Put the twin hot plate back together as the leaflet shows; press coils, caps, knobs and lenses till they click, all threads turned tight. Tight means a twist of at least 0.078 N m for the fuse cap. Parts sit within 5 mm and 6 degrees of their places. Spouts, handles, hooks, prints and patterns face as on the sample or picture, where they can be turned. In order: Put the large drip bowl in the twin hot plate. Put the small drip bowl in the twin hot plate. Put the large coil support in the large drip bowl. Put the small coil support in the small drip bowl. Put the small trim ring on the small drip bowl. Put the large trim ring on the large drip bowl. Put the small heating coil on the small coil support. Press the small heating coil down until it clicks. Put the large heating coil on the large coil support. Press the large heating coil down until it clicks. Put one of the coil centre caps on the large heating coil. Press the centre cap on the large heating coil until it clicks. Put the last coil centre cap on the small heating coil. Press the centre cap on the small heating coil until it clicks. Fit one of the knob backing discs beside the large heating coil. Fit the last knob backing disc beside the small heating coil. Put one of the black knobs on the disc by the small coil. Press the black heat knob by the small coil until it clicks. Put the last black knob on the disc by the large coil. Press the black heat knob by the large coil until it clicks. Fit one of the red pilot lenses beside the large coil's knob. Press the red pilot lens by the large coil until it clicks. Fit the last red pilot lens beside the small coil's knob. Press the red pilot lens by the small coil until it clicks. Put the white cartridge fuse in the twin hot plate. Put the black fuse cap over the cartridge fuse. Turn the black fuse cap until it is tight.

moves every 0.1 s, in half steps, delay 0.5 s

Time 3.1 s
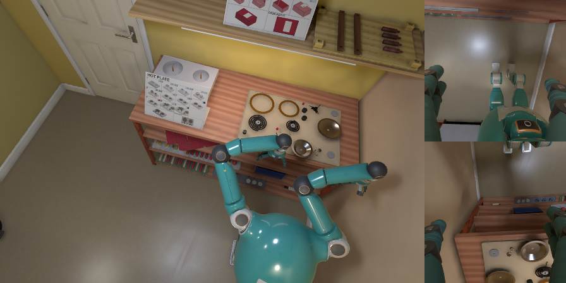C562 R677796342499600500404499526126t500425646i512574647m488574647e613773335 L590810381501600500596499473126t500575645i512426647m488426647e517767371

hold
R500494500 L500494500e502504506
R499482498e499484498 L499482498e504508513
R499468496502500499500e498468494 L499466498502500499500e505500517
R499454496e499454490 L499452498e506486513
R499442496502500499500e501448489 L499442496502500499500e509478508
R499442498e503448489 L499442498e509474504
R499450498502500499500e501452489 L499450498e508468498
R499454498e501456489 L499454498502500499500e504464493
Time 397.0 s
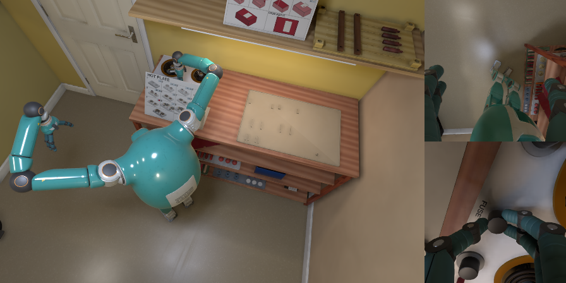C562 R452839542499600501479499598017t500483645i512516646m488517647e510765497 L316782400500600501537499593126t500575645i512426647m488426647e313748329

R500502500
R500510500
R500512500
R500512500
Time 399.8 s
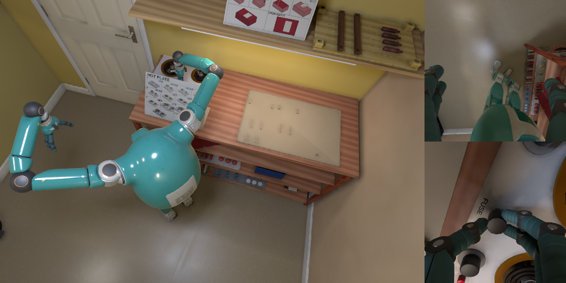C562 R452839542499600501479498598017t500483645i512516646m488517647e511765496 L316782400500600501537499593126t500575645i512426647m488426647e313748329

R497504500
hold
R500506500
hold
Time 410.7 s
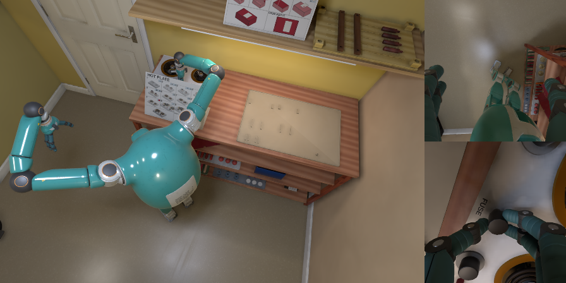C562 R452839542496600503479496598016t500484644i512517646m488518647e513765495 L316782400500600501537499593126t500575645i512426647m488426647e313748329

R500506500
hold
R503504500
R502506501
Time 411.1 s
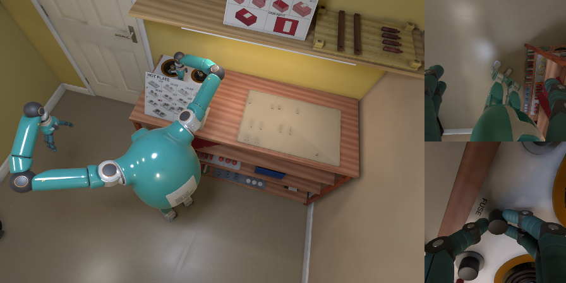C562 R452839542496600503479496598016t500484644i512517646m488518647e513765495 L316782400500600501537499593126t500575645i512426647m488426647e314748329

R502506501
R502508501
hold
R503508500
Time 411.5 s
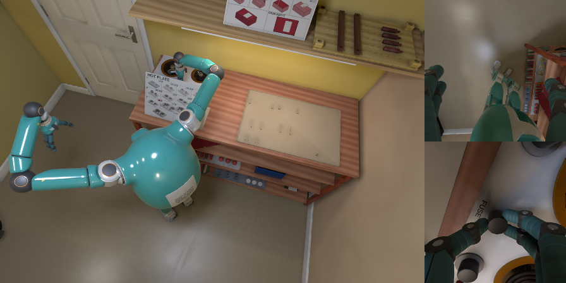C562 R452840542496600503479496598016t500484644i512517646m488517646e513765496 L315782400500600501537499593126t500575645i512426647m488426647e313748329

hold
R500510500
hold
hold
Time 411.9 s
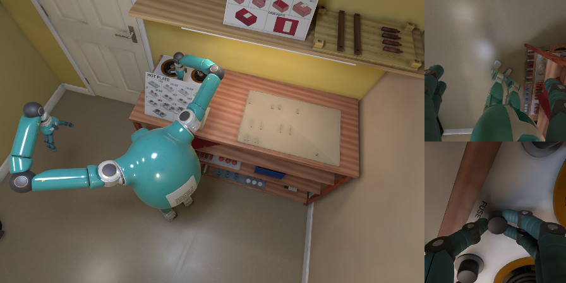C562 R452840542496600503479496598016t500484645i512517646m488516646e512765496 L316782400500600501537499593126t500575645i512426647m488426647e314748329

R500508500500498497500
R500502503500500500500
hold
R500502500
R500502500
hold
R500502500500502500500
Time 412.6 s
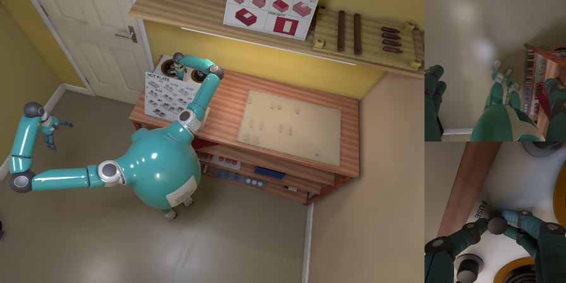C562 R452840542497600503478496598016t500484645i512517646m488516646e512765496 L316782400500600501537499593126t500575645i512426647m488426647e314748329

R499502502497510497500
R497502503495524496500t500511496i500490496m500490497
R496502502497556497500
R497502500498590499500
R496502502499606502500
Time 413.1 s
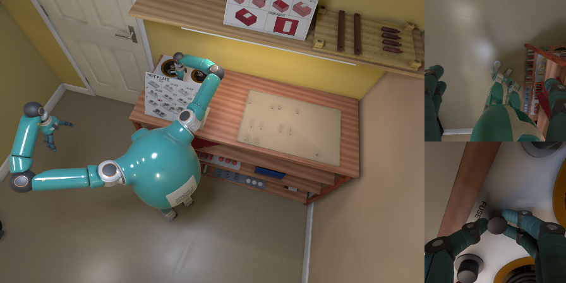C562 R452840542496600503479496598016t500483645i512517646m488516646e512765496 L316782400500600501537499593126t500575645i512426647m488426647e314748329

R496504502500608503500
R496504502500606503500e497496500
R497502503500608503500
R497502503499608502500
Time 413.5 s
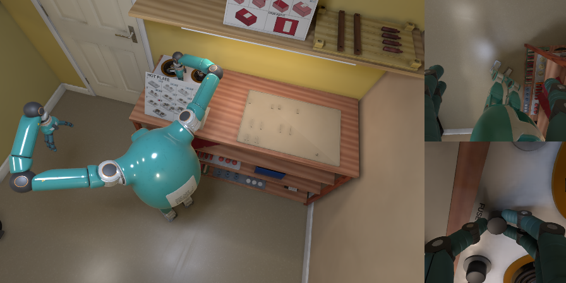C562 R451840542498600501500499600016t500483645i512516646m488516646e511766497 L316782400500600501537499593126t500575645i512426647m488426647e314748329

R497502503500608500500
R497502503502608501500
R499502504502606501500e498494499
R499502504500606503500
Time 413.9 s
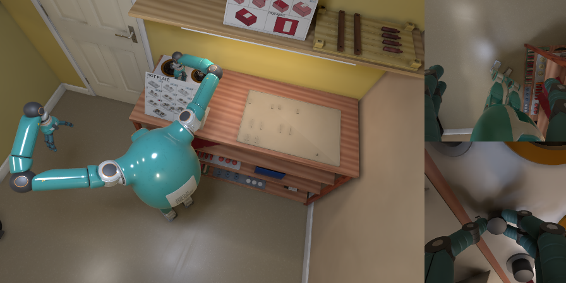C562 R451840543499600501571500570016t500483645i512516646m488516646e510766497 L316782400500600501537499593126t500575645i512426647m488426647e314748329

R499502504500608503500
R499504504500608503500
R502502504502608501500
R502502504502608501500e498492499
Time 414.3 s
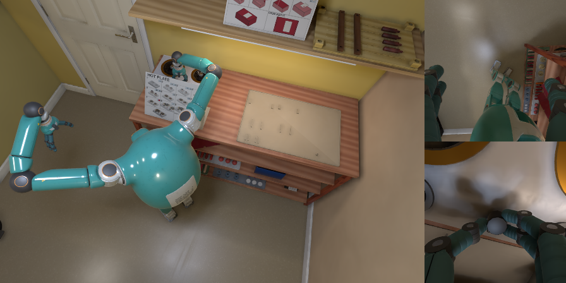C562 R451840543499600501600501497016t500483645i512516646m488516646e509766497 L316782400500600501537499593126t500575645i512426647m488426647e314748329

R502504504502608501500
R503502503500608503500
R503502503500608503500
R502504501500608500500
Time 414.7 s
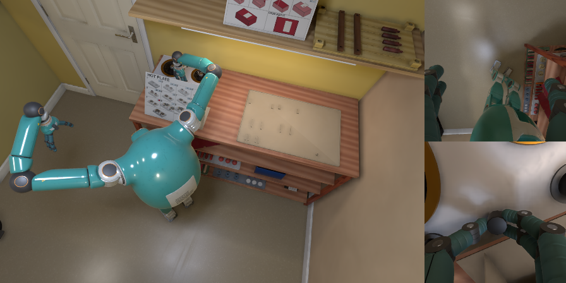C562 R451840543499600501568501426016t500483645i512516646m488516646e509765497 L316782400500600501537499593126t500575645i512426647m488426647e314748329

R502502501500608500500
R502502501502608501500e498492499
R503504500502608501500
R503502500500608500500
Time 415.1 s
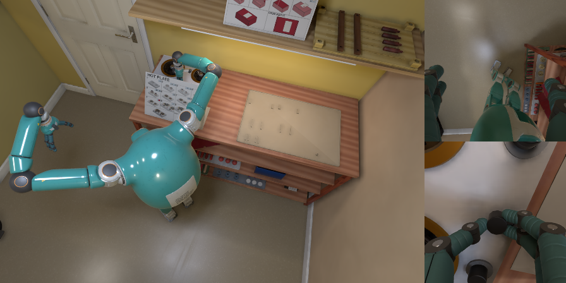C562 R451840543498600501494501400016t500483645i512516646m488516646e509764497 L316782400500600501537499593126t500575645i512426647m488426647e314748329

R501504498499606502500
R500504500500594503500
R500502500500576500500
R500502500500544500500
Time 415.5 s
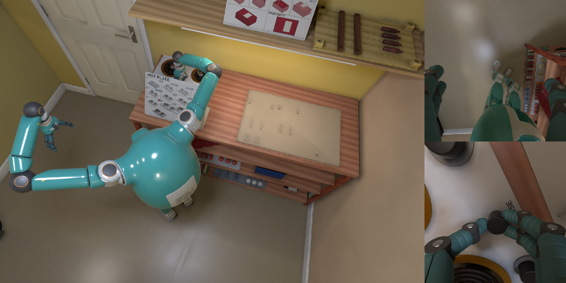C562 R452840543498600501424499435016t500483645i512516646m488516646e509763497 L316782400500600501537499593126t500575645i512426647m488426647e314748329

R500502500500516500500
hold
hold
R502502501500494500500t500509497i500493498m500493498
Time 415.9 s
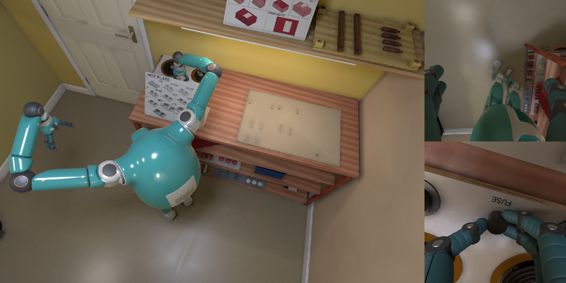C562 R452841543498600501400498506016t500483645i512516646m488516646e509763497 L316782400500600501537499593126t500575645i512426647m488426647e314748329

R502502501500484500500t500503499i500498499m500498499
R502502501500450500500t500499500i500501500m500501500
R500502503500412497500t500498500i500502500m500502500e496498502
R500504503500394497500t500497500i500503500m500503500
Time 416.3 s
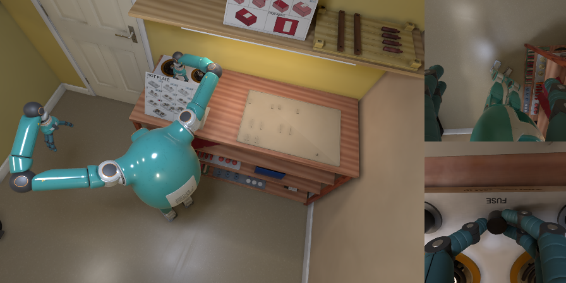C562 R452840543499600501403498526016t500483645i512516646m488516646e509763497 L316782400500600501537499593126t500575645i512426647m488426647e314748329

R500502503498392499500t500496500i500503500m500504500
R500500503500392500500m500503500
R497500503501392498500
R497500500501392498500t500499500m500501500
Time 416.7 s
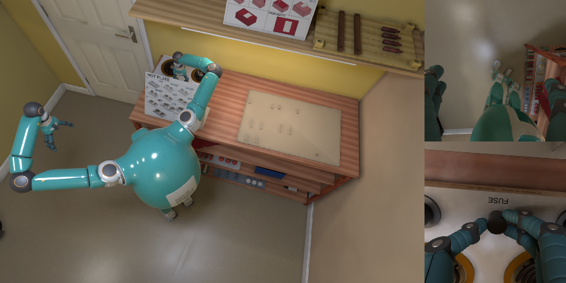C562 R452840543498600501400498510018t500482645i512517646m488517646e510763497 L316782400500600501537499593126t500575645i512426647m488426647e314748329

R497500500500392497500e496498502
R497500500500392497500t500499500m500501500
R496500502500390500500i500501500
R497500500500390500500t500499500
